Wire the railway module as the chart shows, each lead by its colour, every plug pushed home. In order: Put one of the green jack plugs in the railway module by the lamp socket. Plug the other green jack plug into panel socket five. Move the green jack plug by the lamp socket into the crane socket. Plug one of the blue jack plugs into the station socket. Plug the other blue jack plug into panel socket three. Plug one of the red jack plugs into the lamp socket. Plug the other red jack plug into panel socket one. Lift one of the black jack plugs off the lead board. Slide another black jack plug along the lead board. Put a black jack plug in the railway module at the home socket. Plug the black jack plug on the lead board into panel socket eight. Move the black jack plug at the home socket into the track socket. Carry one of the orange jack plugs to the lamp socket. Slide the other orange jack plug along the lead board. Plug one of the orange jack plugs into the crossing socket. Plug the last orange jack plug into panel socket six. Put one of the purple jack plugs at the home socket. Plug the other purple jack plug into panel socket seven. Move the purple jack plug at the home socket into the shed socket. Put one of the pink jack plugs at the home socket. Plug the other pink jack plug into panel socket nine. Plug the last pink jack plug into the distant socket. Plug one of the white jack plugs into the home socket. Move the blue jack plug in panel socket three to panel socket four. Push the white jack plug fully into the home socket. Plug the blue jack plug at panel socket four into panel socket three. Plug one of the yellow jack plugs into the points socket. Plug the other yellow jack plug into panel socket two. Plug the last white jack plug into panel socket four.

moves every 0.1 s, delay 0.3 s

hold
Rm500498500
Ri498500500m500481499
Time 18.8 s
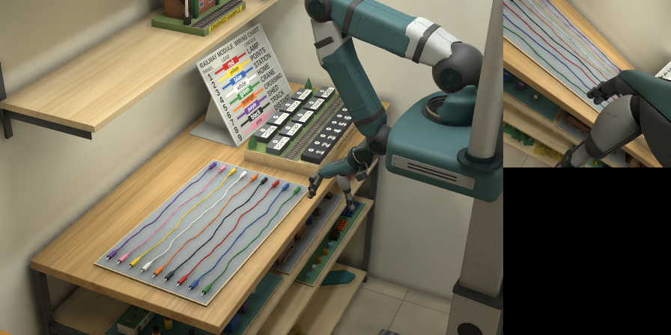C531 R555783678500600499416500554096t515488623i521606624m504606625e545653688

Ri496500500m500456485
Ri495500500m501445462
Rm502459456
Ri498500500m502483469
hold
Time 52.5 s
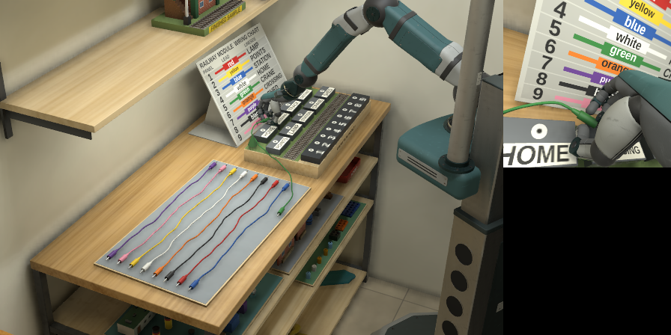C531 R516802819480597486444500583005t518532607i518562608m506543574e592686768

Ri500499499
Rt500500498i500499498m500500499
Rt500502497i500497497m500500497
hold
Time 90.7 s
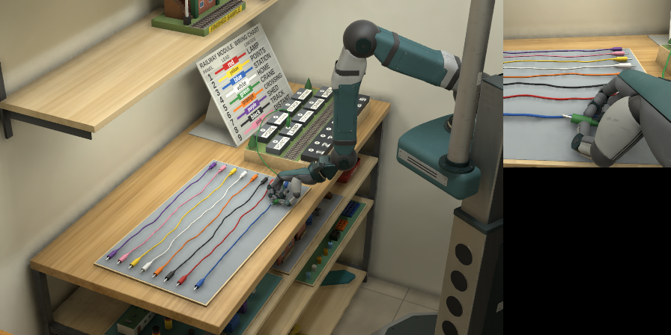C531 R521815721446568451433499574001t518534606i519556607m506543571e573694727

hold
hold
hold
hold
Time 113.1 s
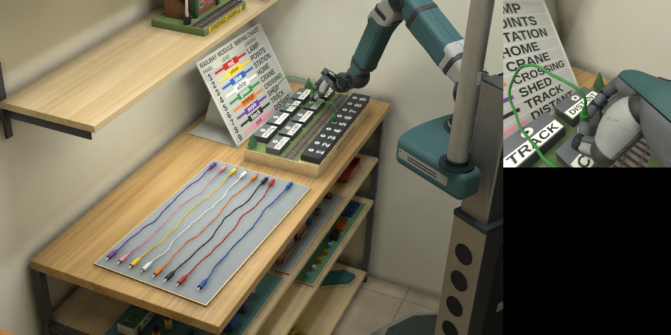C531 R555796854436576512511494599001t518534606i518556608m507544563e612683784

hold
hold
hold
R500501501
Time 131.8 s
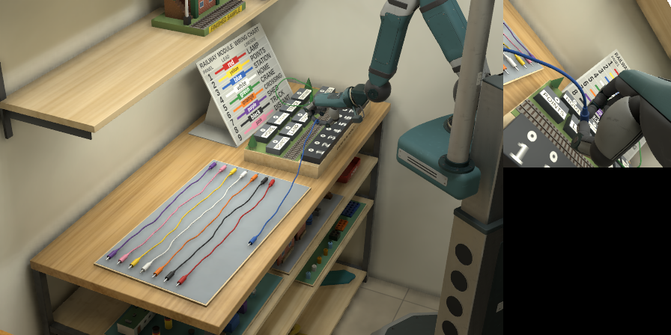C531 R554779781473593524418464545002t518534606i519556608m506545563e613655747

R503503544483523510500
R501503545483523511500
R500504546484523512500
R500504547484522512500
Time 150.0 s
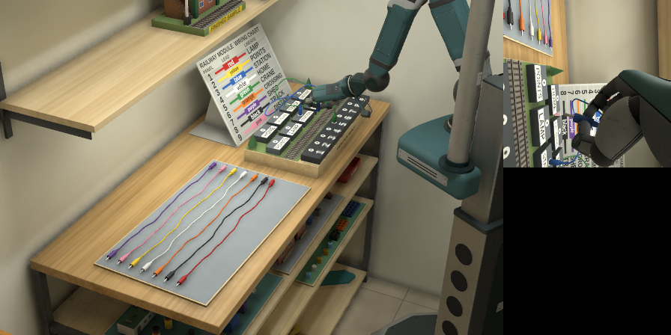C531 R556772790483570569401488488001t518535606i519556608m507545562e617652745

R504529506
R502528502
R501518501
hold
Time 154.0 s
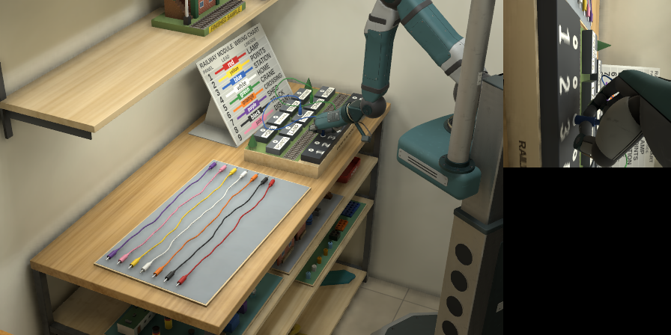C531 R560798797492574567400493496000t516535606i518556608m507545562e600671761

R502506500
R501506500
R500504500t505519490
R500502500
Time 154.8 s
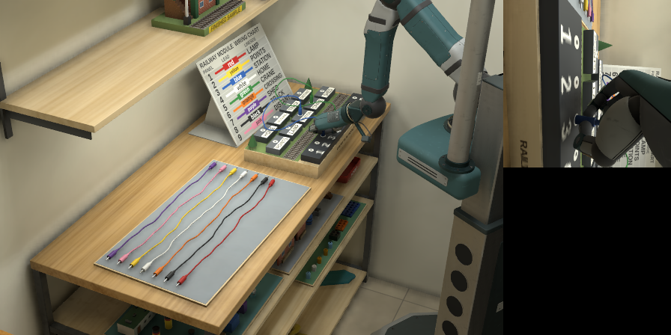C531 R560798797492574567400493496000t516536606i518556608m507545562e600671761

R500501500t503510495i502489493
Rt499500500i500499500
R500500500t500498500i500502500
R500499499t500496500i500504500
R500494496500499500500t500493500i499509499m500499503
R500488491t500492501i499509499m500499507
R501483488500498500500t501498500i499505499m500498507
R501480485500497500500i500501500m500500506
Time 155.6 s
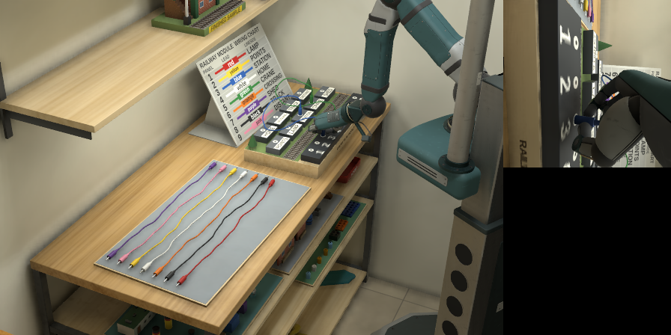C531 R560796796492574566400493495009t516530606i518563608m507544564e601670760

R500471481500496500500i500499500m500500505
R500463475499495500500i500499500
R493462470494497502500
R484468468487500503500m499500501
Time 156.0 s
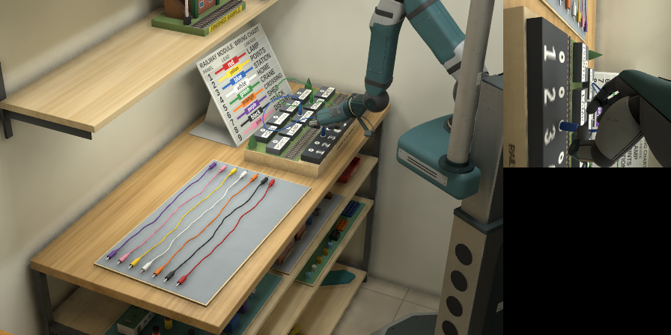C531 R560786789488574566401493490011t517529606i517566608m507543572e607661753

R473483471480505503500
R466496473474510504500
R462505475471514503500
R461508475472516502500
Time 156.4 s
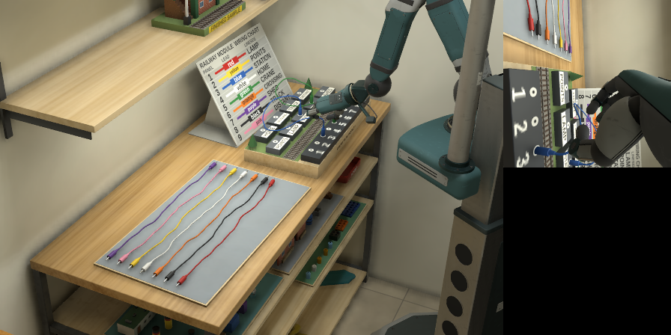C531 R554776778486583553401488493010t517529606i517565608m506543574e617651741

R461508475473517502500
R461510475474518501500
R461515475475518500500
R463522474477518499500
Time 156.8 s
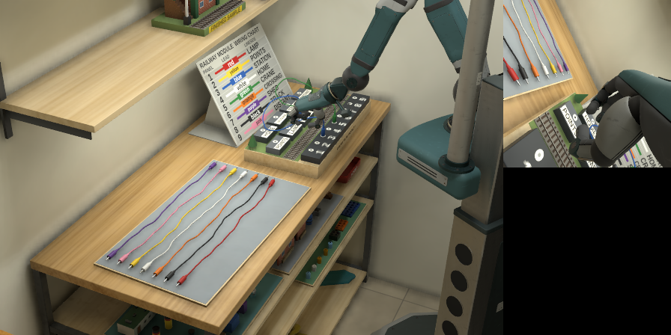C531 R539779767491598519403487520010t517529606i517565608m506543574e611653739

R471530477483513499500
R481537482490507500500
R490541486
R494540489499499501500
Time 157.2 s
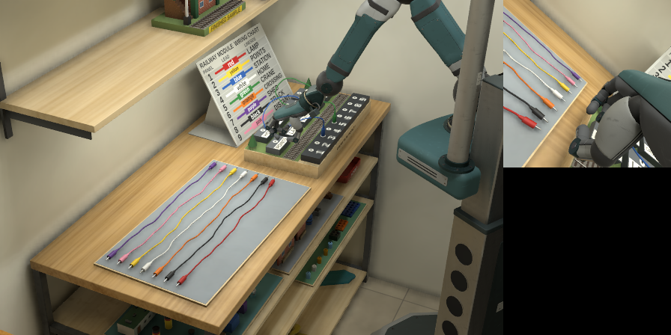C531 R524788756494599489411499545010t517529606i517565608m506543574e599662739

R497526493
hold
R501500500
hold
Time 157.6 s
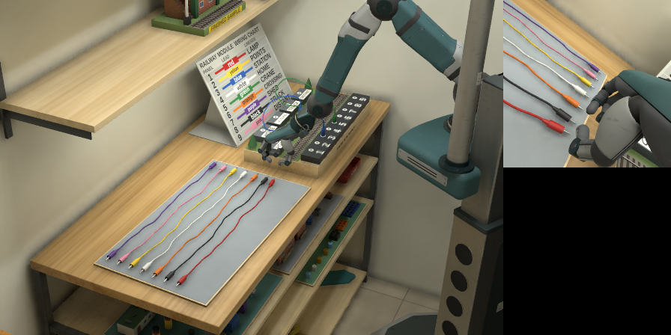C531 R521803752493599486411500546010t517529606i517565608m506543574e588672739

R500502499501499500500
R499509491504492498500
R498516484508485497500
R498519486507486497500
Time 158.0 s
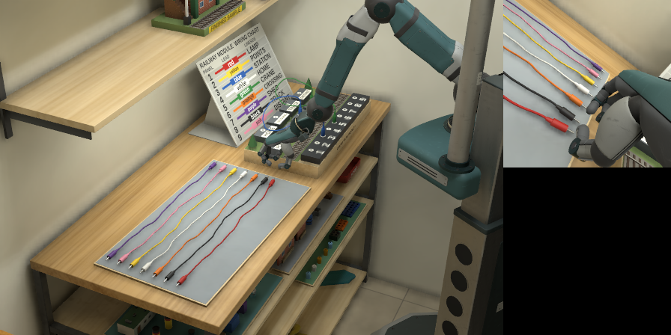C531 R521804752493599486411500545010t517529606i517565608m506543574e588672739

R498518491504492498500
R501514495502496499500
R503511497
R505507497
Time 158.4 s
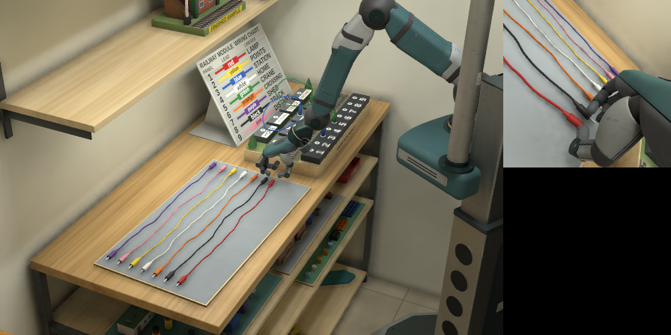C531 R520811747499600494404500530010t517529606i517565608m506543574e584677737

R508505497
R509504496
R508506497500500500500
R504504498
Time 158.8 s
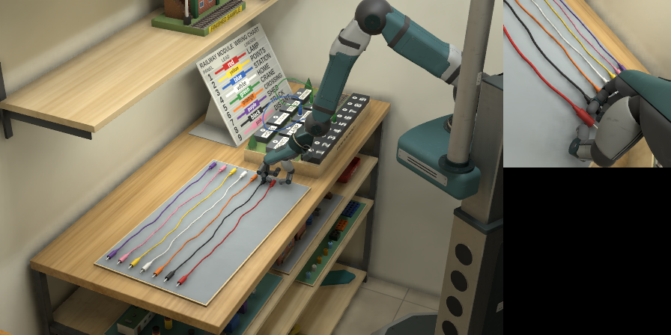C531 R522814746499600495404500528010t517529606i517565608m506543574e582679737

hold
hold
R501500500
Rt500504500i500495500
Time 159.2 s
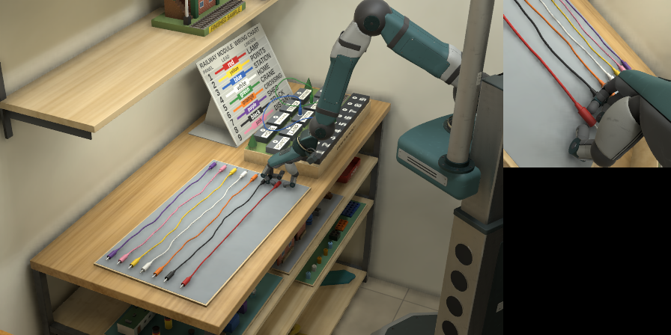C531 R525816745499600495404500528010t517529606i517565608m506543574e582680737

hold
Rt500504500
Ri500495500
Ri501495500
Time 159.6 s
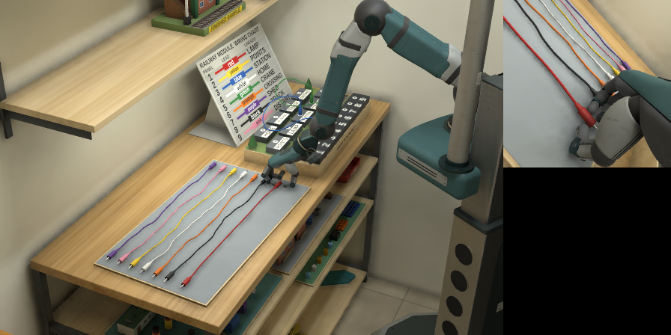C531 R525816745499600495404500528006t517532606i518562608m506543574e582680737

Rt500502500i501495500
Rt500498499i500499499
Rt501499499m500501499
R500500500501498500500t501501499i500498499m500501498
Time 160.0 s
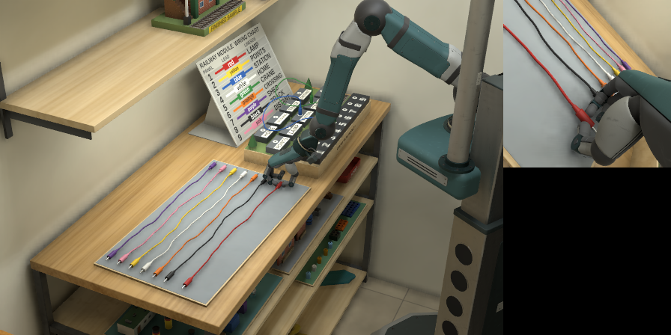C531 R525816745499600495404500528002t517534607i519558608m506543574e582680737

R499500500507490499500t500502500
R499500500514481498500m500500498
R499500499518476499500
R500501499519475500500
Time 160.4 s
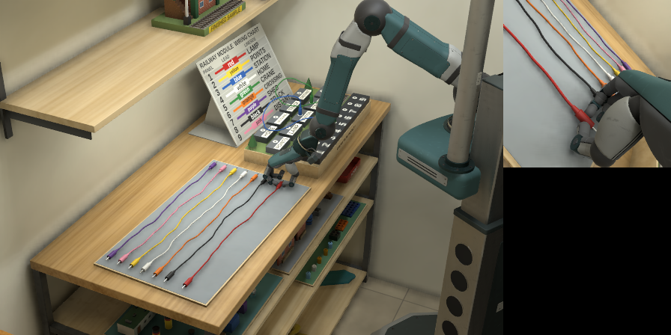C531 R525816745499600499403500522003t518533606i518558608m506544572e582680737

R500501499519475501500
R500501499520476502500
R500501499520477505500
R501501499521478507500
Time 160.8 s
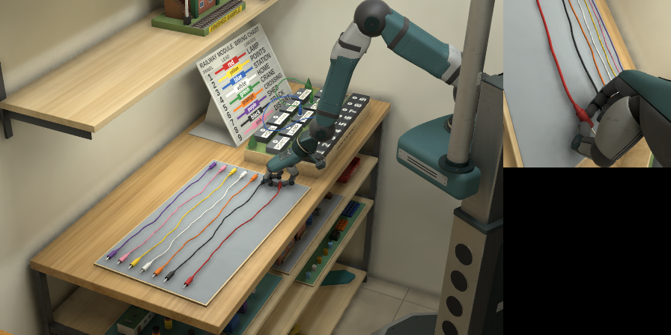C531 R524815746496597525401499487002t518533606i518557608m506544571e581680735

R501501499521479509500
R501502499522481510500
R501502499522483512500
R501502499521486514500
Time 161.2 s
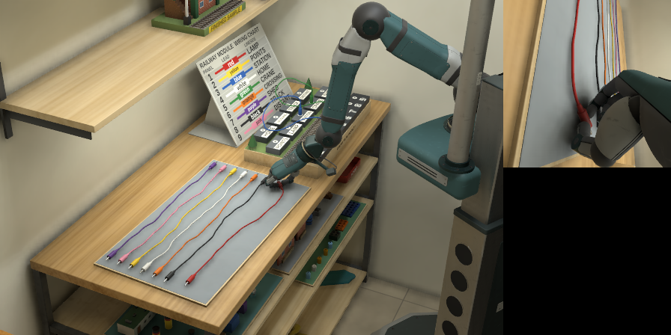C531 R523815746476584548410499456002t518533606i518557608m506544571e579683734

R501502500519489514500
R502501500516491513500
R501501500510495508500
hold
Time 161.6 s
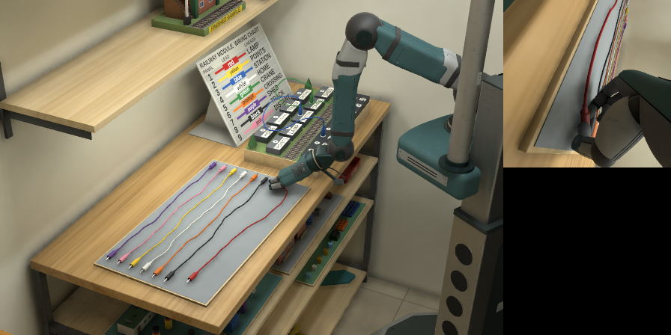C531 R523814746451561562422500438002t517533606i518557608m506544571e575691733

hold
hold
hold
hold
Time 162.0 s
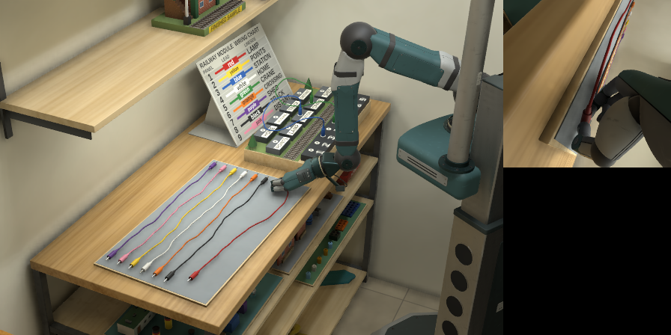C531 R522814746444552565425500434002t517533606i518557608m506544571e573695733

R500492500t501503499i500497499m500500499
R500483501t501505498i501495498m500500497
R502477502498501501500i501496498
R506475504495504501500t501503498i501498499m500500497
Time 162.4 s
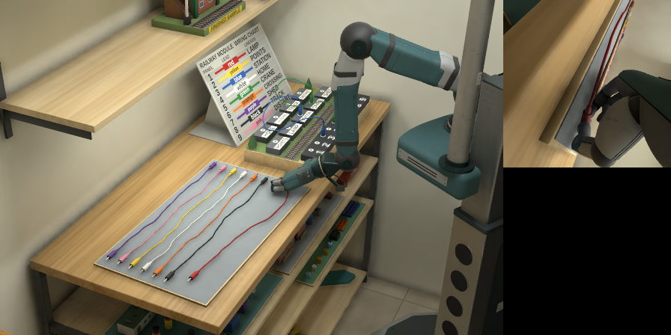C531 R522813746444552565424500434002t517533606i518557608m506544570e574694733

R513472509487509500500i500498499m500500497
R521469514479515500500
R525468516475518501500m500501499
R525469517475519502500t500503498m500501499
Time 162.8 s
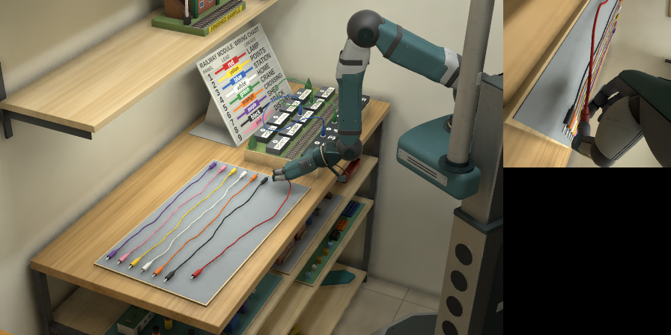C531 R525803748448557563421494440001t518534606i519557608m506544566e579683734

R524471519476520502500t501504498i501496498m500501499
R524473520476520503500t501505498i501495498m500500498
R523474522477521503500i501495497
R521476524478521504500t500506497i501494497
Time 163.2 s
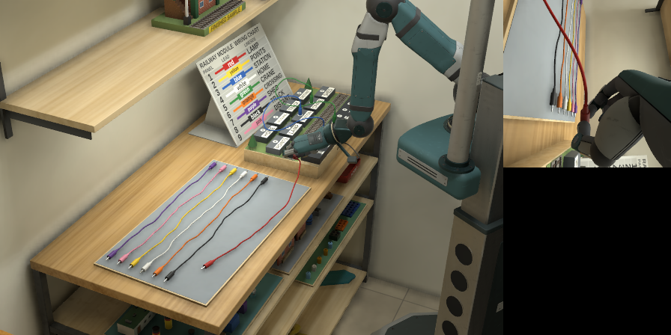C531 R536791754461577551408475468002t518534606i518557608m506545565e592667737

R519478526478522504500t500507497
R517480528479522505500t500508496i501493497
R514482531479523505500t501508496
R512485533480523506500
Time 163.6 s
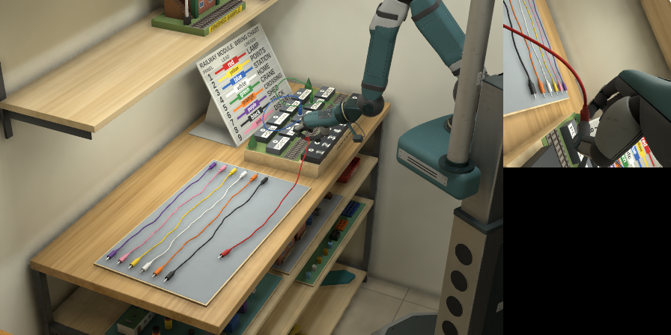C531 R545781762470589533406465507001t518534606i519557608m506544563e606657739

R508489535480523507500
R505492537481523508500
R501495538481523508500
R498497538481523508500
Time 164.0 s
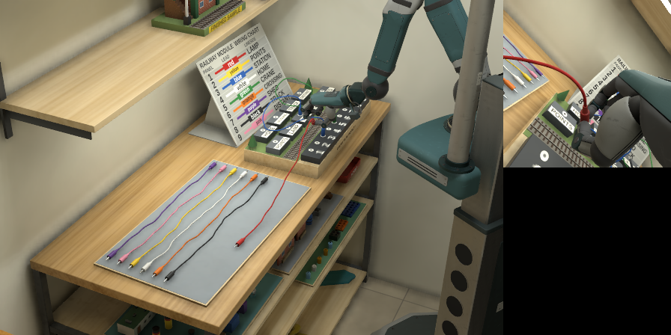C531 R550775774469594516419466547001t518534606i518557608m506544563e616652742

R495499539481522509500
R493500540481523510500
R492502541481523511500
R491504541482522511500
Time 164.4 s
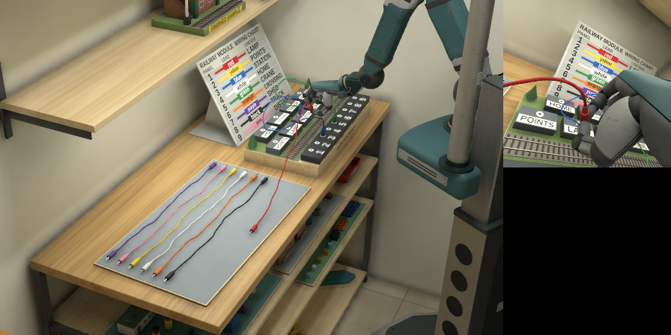C531 R548774790459591499447477582001t518534606i518557608m506544563e617653747

R491510539484520510500
R492516534486518509500
R496523523491512507500
R499527512496506504500
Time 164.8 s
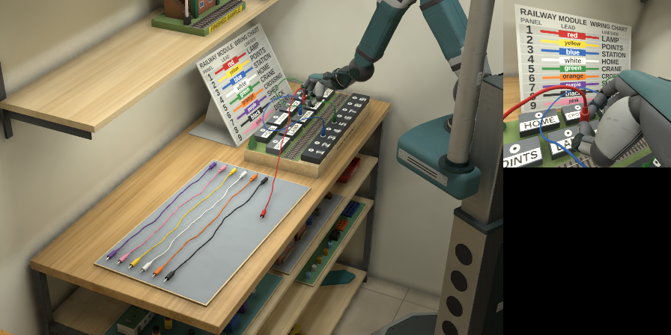C531 R543775804445583492474492596001t518534606i518557608m506544563e614658755

R501529505499502501500t501507497i501494497m500501499
R501527502t501504498i501496498
R501518501500500500500i501497498m500500501
hold
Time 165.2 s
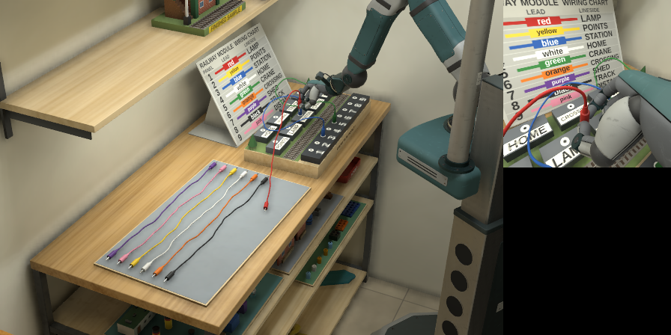C531 R542786810439579491486500599002t518534606i518557608m506545563e607666762

Rm500499502
Ri500497499
hold
hold
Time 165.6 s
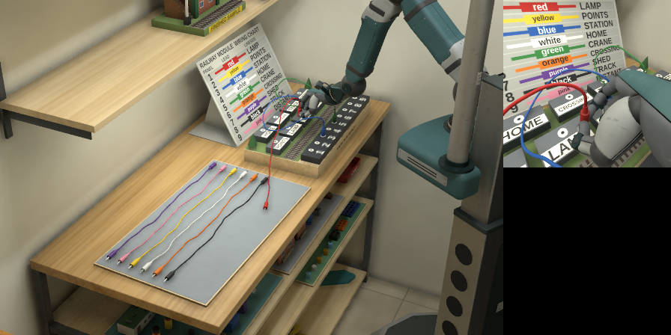C531 R542790810439579491486500599002t518534606i519557608m506545564e605669765

hold
hold
R492503498501499501500
R484507497502497502500
R480509497503496502500
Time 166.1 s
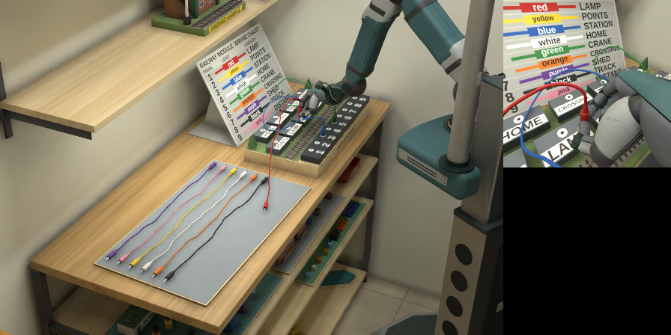C531 R542790810439579491486500599001t518534606i518557608m506544564e605669765

R482509497503497502500
R488508497502498502500
R493508498501499501500
R497508499
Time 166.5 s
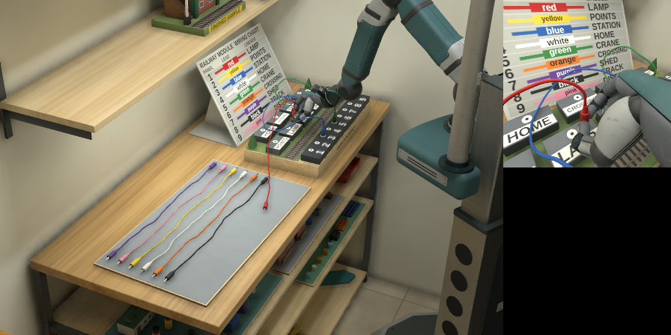C531 R536793810438578491482497598001t518534606i518557608m506544564e600674765

R499506500
R500505500
R500504500
R500503500
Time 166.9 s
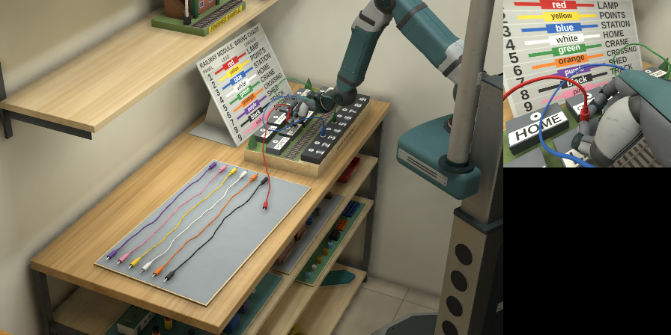C531 R533796809437577491480495598001t518534606i518557608m506544564e598677766

hold
Ri501496498
Rt500505498i501495498
Rt500507497i501493497
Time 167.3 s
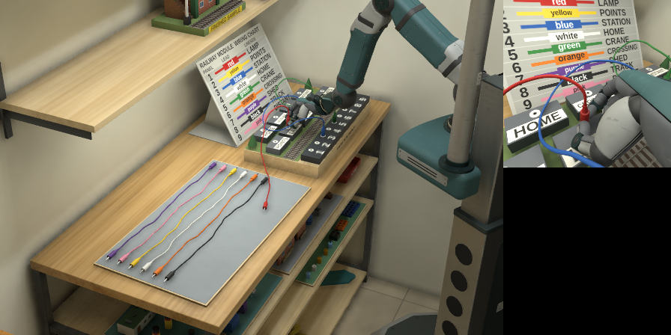C531 R533798809437577491480495598001t518534606i518557608m506544564e598678767

Rt501513493i502488493
Rt502519489i504483489
R500503500t502520488i503482488m500501499
R499505500
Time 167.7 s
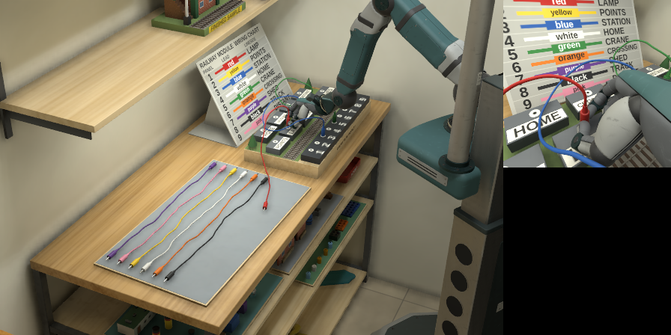C531 R533798809437577491480495598001t518534606i519557608m506544564e598678767

R500508499t503521487
R500508499m500500499
R501508497
R500508497
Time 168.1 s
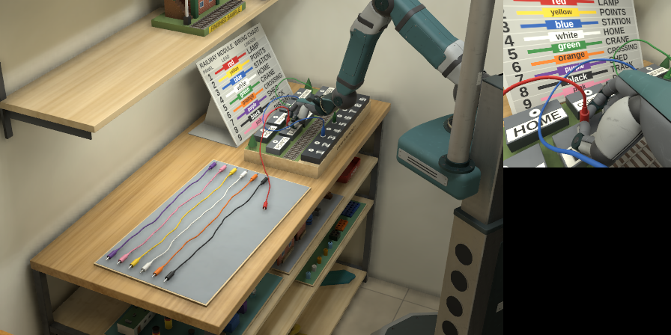C531 R533799809437577491480495598001t518534606i519556608m506545564e597679767

R499508497
R498508498
R498508499
R499509500t501519488i504481487
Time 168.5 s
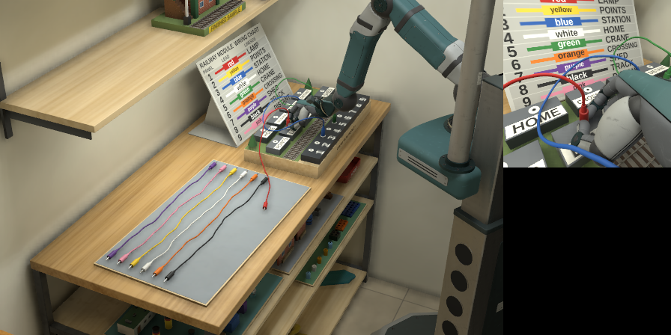C531 R533799809436577491480495598001t519535606i518557608m506545563e597680768

R500509501
R500508501
R501507499
R501507498
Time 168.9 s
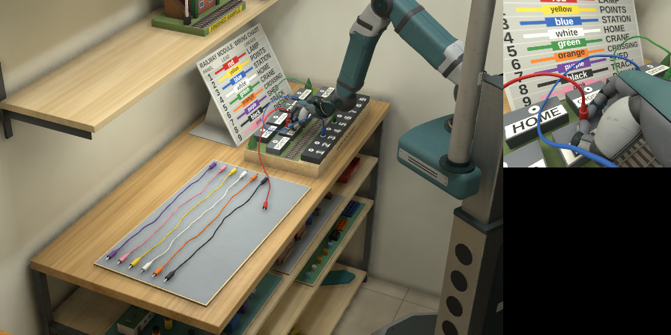C531 R533801809437577491480495598001t519535606i519557608m506545563e596681768

R500508497
hold
R499509498
hold
